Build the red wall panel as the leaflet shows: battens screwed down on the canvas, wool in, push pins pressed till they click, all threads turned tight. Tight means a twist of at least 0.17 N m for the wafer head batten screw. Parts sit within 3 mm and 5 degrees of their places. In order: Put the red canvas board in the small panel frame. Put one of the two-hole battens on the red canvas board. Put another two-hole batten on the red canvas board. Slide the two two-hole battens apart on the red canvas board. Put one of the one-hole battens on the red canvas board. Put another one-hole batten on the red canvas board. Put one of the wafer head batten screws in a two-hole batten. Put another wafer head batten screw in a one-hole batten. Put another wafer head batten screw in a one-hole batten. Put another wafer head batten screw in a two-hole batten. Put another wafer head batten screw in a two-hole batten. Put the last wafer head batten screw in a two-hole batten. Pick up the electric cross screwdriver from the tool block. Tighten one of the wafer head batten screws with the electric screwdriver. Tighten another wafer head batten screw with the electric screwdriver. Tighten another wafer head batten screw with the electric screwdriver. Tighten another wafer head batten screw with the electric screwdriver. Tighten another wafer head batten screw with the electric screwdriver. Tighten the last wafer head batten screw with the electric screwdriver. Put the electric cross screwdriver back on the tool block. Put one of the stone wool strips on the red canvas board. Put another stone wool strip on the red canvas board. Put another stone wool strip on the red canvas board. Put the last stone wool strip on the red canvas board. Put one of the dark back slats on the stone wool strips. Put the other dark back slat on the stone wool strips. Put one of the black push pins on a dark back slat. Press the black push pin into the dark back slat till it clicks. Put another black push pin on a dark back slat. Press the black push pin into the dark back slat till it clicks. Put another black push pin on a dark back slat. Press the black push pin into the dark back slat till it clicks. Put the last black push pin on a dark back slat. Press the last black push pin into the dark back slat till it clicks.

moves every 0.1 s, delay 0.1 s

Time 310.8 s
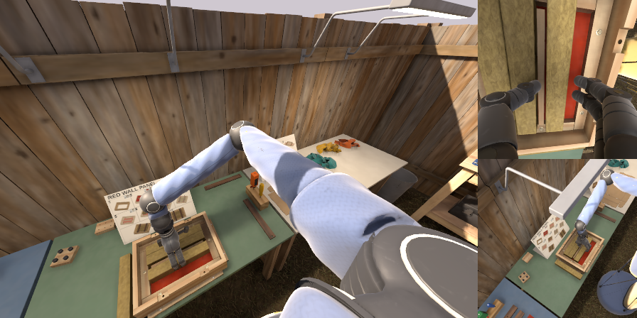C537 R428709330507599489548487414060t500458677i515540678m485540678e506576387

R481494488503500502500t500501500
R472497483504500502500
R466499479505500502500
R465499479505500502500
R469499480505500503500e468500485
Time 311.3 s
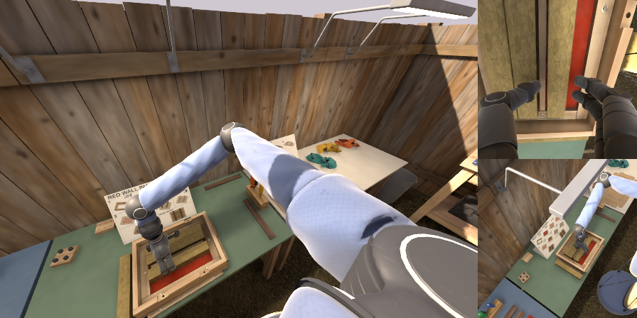C537 R416708323504600494549493413059t500458677i515540678m485540678e492577381

R472499483504500503500
R478499486503500502500
R484500490503500501500
R490503494502500501500
R495506496
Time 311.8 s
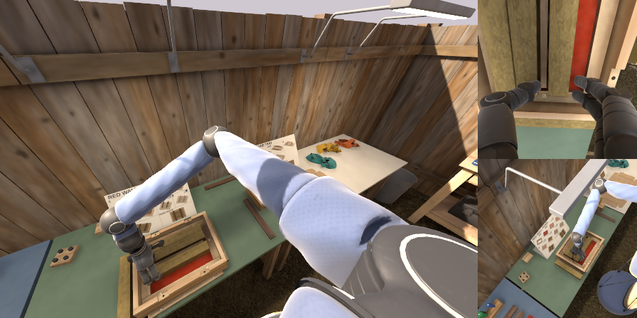C537 R404708316501600500549500413059t500458677i515540678m485540678e481578375

R498506498
R499504499
R500502499
hold
hold
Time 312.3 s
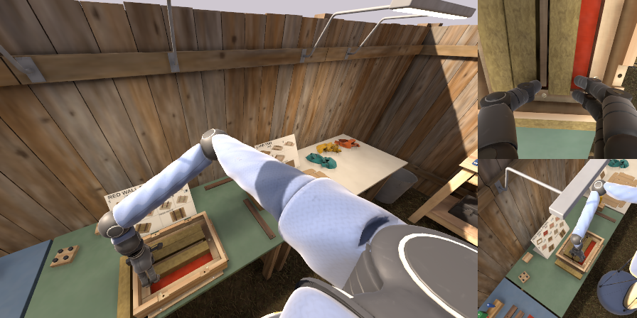C537 R403711316500600500549500413059t500458677i515540678m485540678e481579374

hold
Rt500505500i500495500m500495500
hold
Rt500505500i500494500m500495500
Rt500505500i500494500m500494500
Rt500505500i500494500m500494500
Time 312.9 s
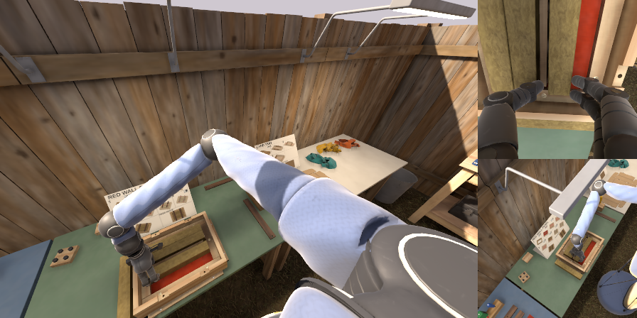C537 R403711316500600500549500413047t500464677i515534678m485534678e481579374

Rt500505500i500494500m500494500
Rt500505500i500494500m500494500
Rt500505500i500494500m500494500
Rt500505500i500494500m500494500
Rt500505500i500494500m500494500
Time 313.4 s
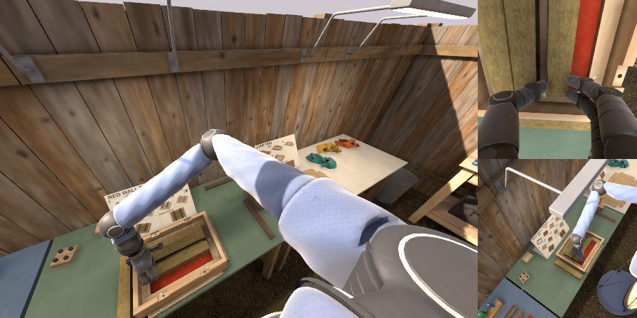C537 R403711316500600500549500413029t500473677i515525679m485525679e481579374

Rt500505500i500494500m500494500
Rt500505500i500499499m500499499
Rt500505500m500500499
Rt500505500
Rt500505500
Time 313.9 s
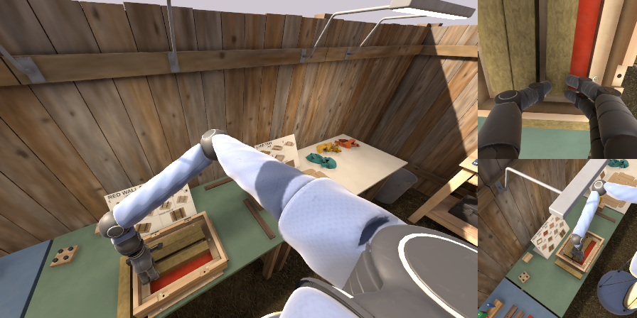C537 R403711316500600500549500413023t500479677i515525679m485525679e481579375

Rt500506500
Rt500506500
Rt500506500
Rt500506500
Rt500507499
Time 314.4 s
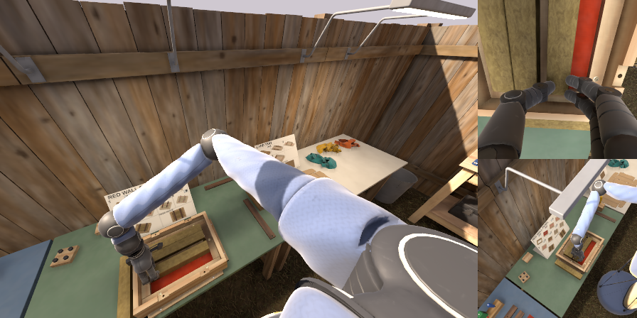C537 R403711316500600501549501413015t500486677i515524678m485524678e481579375

Rt500502499m500499500
Rt500505498i500496499m500495499
Rt500507496i500493498m500493498
Rt500509496i500492498m500492498
R500499499
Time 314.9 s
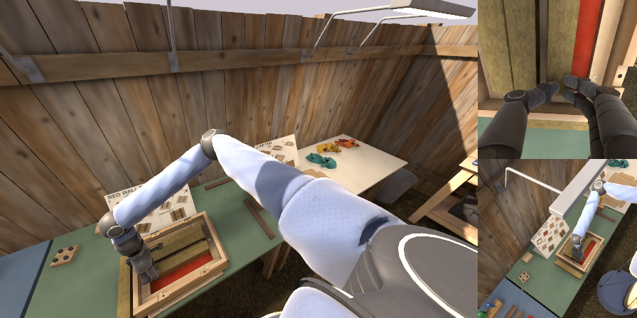C537 R403711316500600500549500413000t500496673i515517676m485517676e481579374

R502499500t500497503i500501502m500500502
R503499501i500499502m500499502
Rm500498501
Ri500496500m500496500
Ri500495500m500495500
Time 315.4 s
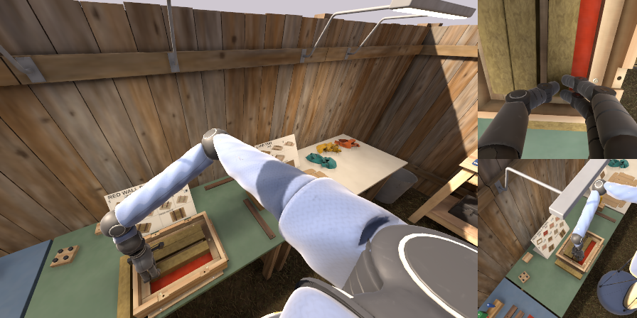C537 R404711317500600500549500413000t500493676i515516678m485515678e482579375

Ri500495500m500495500
Ri500495500m500495500
Ri500495500m500495500
Rt500486500i500506500m500507500
Rt500478500i500516500m500517500
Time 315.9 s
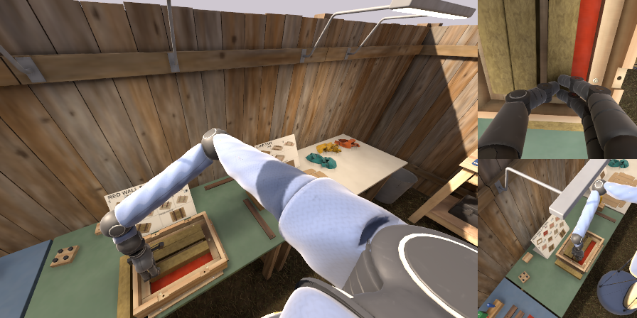C537 R404711317500600500549500413000t500490676i515510678m485510678e481579375

Rt500469499i500523500m500523500
Rt500465497i500524500m500525500
Rt500482499i500520500m500517500
Rt500496501i500514500m500512500
Rt500505502i500504500m500504500
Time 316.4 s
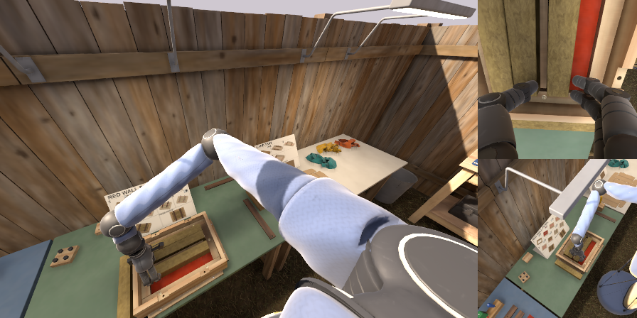C537 R404711317500600500549500413064t500454675i515541678m485539678e482579375

Rt500505501m500501500
Ri500498500
hold
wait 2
R500490498t500491500i500508500m500509500
R498482498500499500500t500483500i500517500m500517500
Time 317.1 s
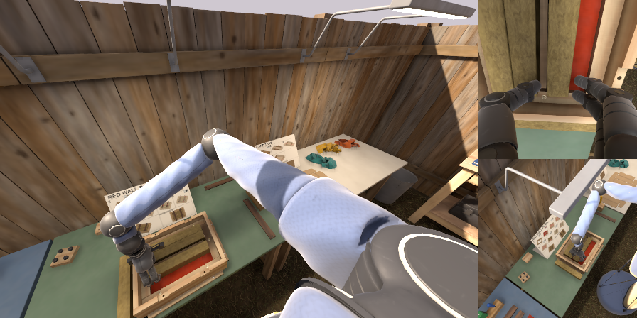C537 R404710316500600500549500413063t500457676i515542678m485542678e482579375

R492480496500492500500t500476500i500524500m500524500
R484485493500485500500t500476500i500527500m500526500
R475491490500477500500t500475500i500526500m500526500
R469497489501470500500t500482501
R468500488501467500500t500489500i500512499m500513499e467488479
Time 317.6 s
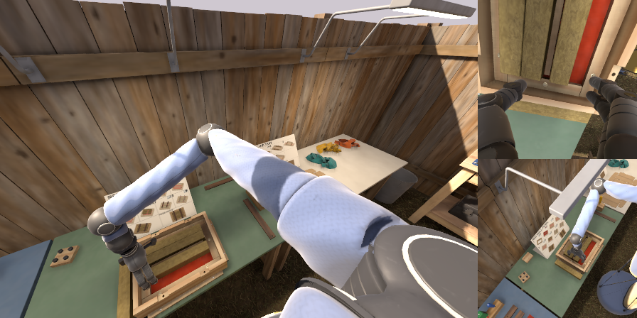C537 R396704314500600500570500429132t500423677i515577679m485577679e473572371

R468500488500467500500t500493499e469488479
R467499488500468500500t500494499e470488478
R467500488500467500500t500496500m500501500e471489477
R467500488500467500500t500499500i500501500e472489476
R468499489500467500500t500501500e471489474
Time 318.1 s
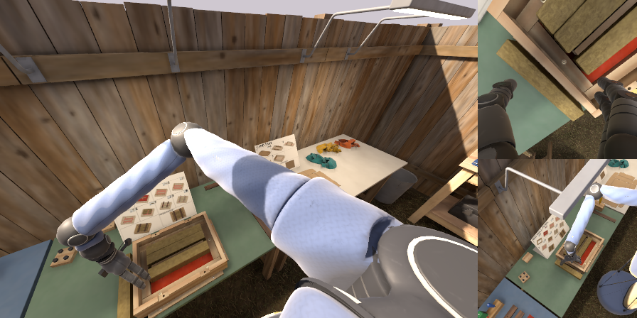C537 R379704308500600500598500482151t500412677i515585678m485586678e456565358

R469499488500469501500e475493476
R471499489500471501500e482506481
R476500491500475501500e485509484
R480499493500479501500e486504485
R485499494501485501500e491507489
